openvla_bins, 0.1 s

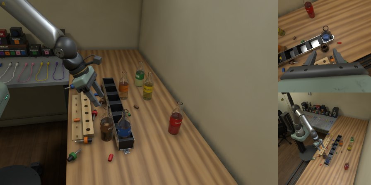R -159 24 769, 42 78 45, -7 53 -85, 56. Base. Camera 655, 9 -84 -53

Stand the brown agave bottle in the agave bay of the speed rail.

128 129 128 128 128 128 130 128 128 128
